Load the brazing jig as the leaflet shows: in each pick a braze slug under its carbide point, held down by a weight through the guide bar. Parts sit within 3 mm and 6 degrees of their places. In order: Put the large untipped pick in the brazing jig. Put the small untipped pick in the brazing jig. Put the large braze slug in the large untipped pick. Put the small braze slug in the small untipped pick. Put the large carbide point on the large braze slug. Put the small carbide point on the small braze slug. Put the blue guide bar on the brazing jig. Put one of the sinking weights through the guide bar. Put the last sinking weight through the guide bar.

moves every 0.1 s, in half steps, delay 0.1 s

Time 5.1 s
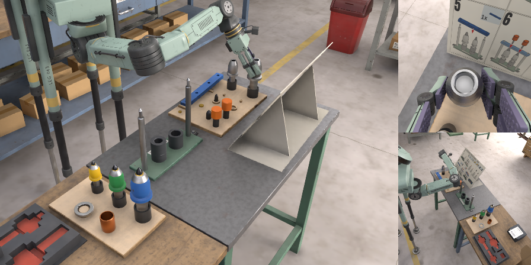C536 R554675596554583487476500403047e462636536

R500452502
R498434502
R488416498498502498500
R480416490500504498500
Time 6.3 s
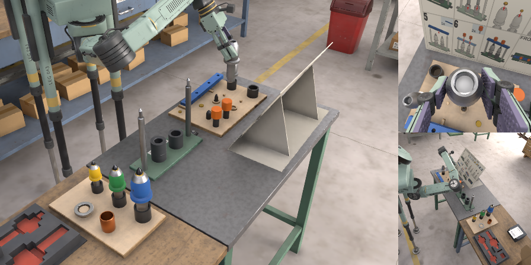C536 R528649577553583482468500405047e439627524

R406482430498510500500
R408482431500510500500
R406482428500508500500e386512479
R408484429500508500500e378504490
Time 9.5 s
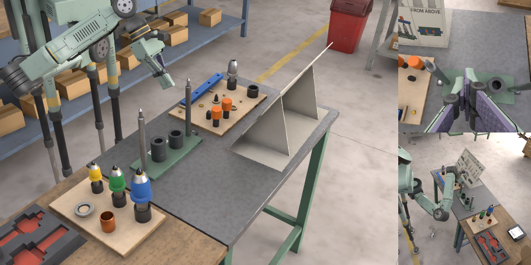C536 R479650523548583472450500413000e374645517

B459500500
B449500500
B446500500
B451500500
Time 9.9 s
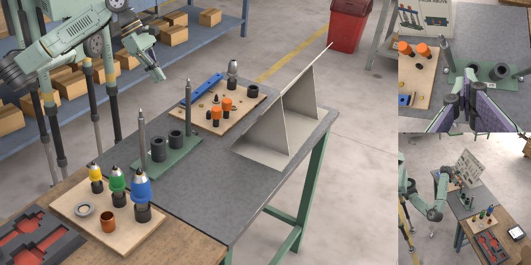C536 R470650534548583472450500413000e365645529

B464500500
B479500500
hold
hold
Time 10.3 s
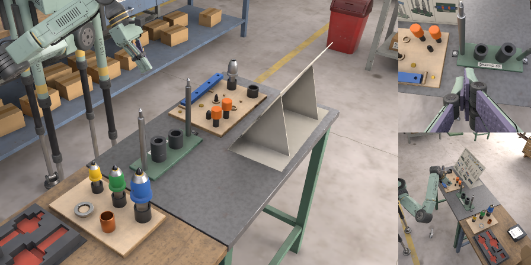C536 R459650548549583472450500413000e355645542

B501500500
B498500500
B495500500
B494500500
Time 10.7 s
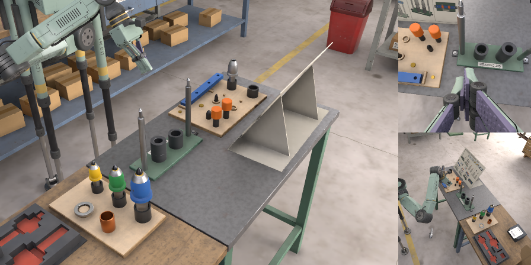C536 R460650548548583472450500413000e356645542

B494500500
B494500500
B493500500
B492500500
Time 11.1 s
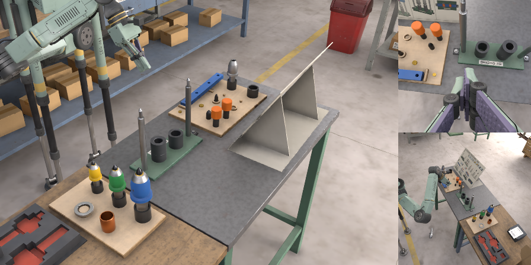C536 R458650550548583472450500413000e354645544

B491500500
B491500500
B490500500
B490500500
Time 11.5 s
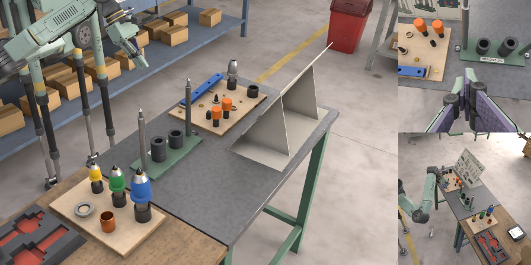C536 R456650553548583472450500413000e352645547

B490500500
B490500500
B489500500
B489500500
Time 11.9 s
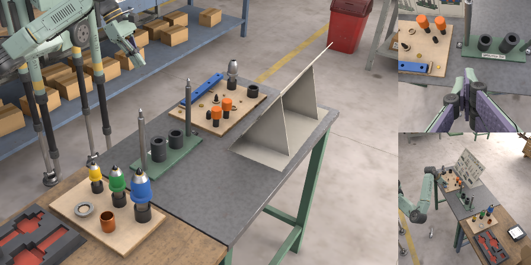C536 R454650556548583472450500413000e349645550

B489500500
B489500500
B489500500
B490500500
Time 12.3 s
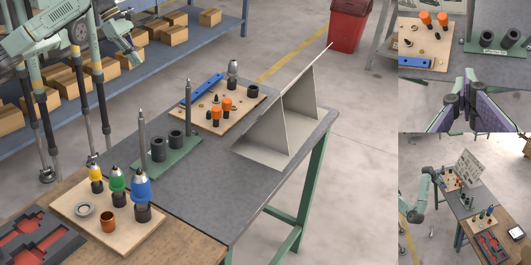C536 R451650560548583472450500413000e346645554

B490500500
B490500500
B490500500
B491500500
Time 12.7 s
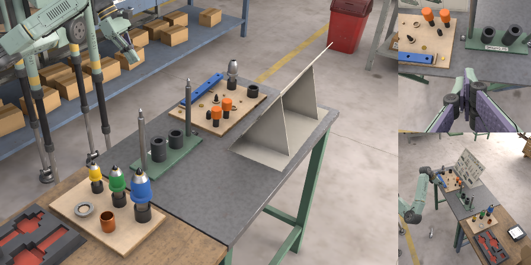C536 R448650563548583472450500413000e344645558

B492500500
B493500500
B493500500
B494500500
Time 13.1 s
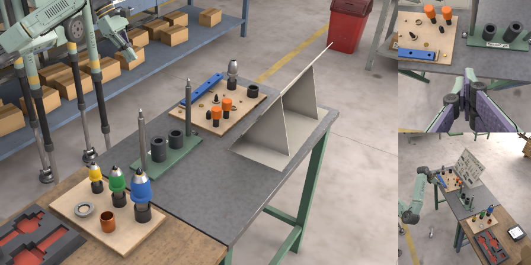C536 R446650566548583472450500413000e342645560

B495500500
B495500500
B496500500
hold
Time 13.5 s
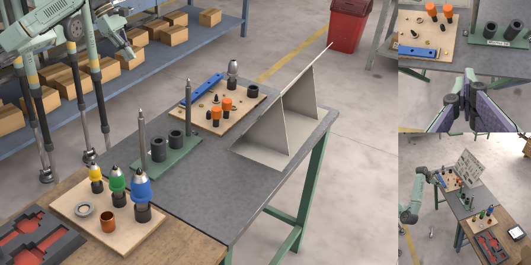C536 R445650568548583472450500413000e340645562

B499500500
hold
hold
hold
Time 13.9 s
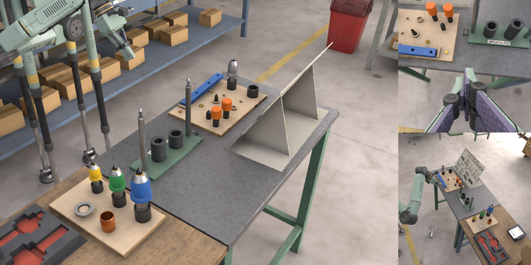C536 R444650569548583472450500413000e340645563

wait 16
R500502500
R500508500e500508500
R500516500e500516500
R500524500e500526500
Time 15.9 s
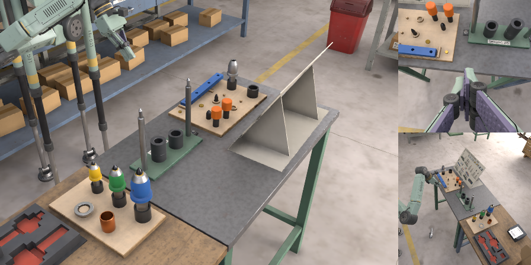C536 R444651569548583472450500413000e340646563

R500532500e500532500
R500540500e500540500
R500550500e498546500
R500552500e498546500
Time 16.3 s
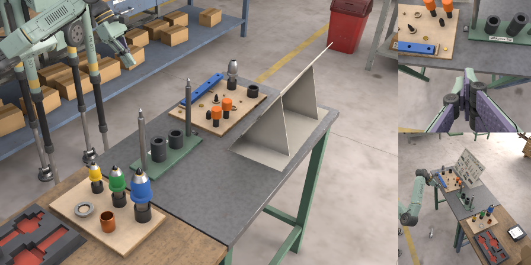C536 R444658569548583472450500413000e340652563

R500542500e498540500
R500534500e500534500
R500530500e500532500
R500532500e500534500
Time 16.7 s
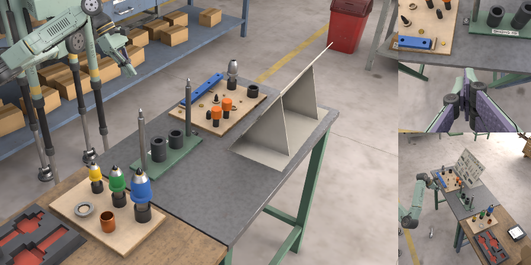C536 R444667569548583472450500413000e339661563

R500540500e500540500
R500540500e500538500
R500534500e500534500
R500532500e500534500
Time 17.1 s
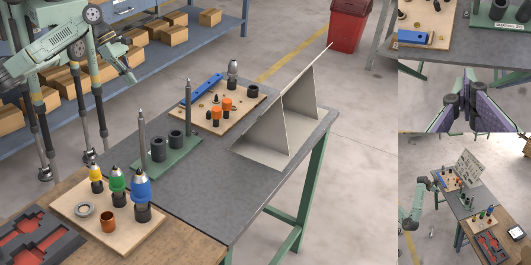C536 R444675569548583472450500413000e339669563

R500536500e500538500
R500540500e500540500
R500538500e500538500
R500538500e500538500
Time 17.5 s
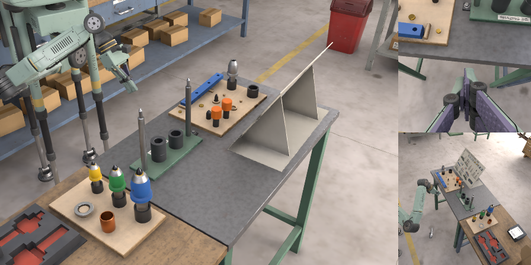C536 R444683569548583472450500413000e339677563

R500538500e500538500
R500538500e500538500
R500538500e500538500
R500538500e500538500
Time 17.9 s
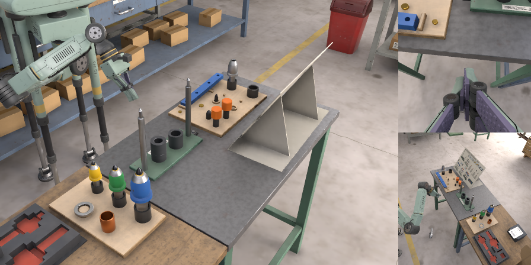C536 R444691569548583472450500413000e339685563

R500536500e500538500
R500542500e500542500
R500542500e500540500
R500538500e500538500
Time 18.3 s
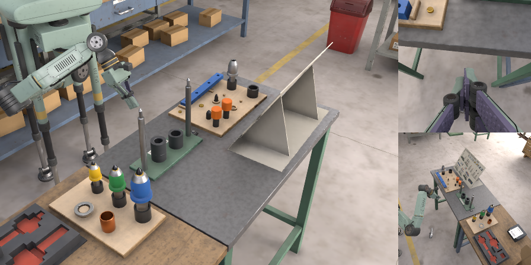C536 R444699569548583472450500413000e339693563

R500538500e500538500
R500540500e500540500
R500540500e500538500
R500536500e500536500
